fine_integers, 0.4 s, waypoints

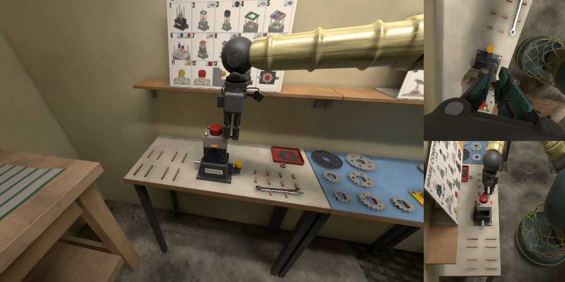R 601 -55 222, 1 1 -100, -98 18 -1, 12. Camera 138 1 509, 82 2 -57, 2 -100 0
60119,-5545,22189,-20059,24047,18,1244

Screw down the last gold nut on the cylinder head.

58757,-4346,22266,-8533,30130,125,32
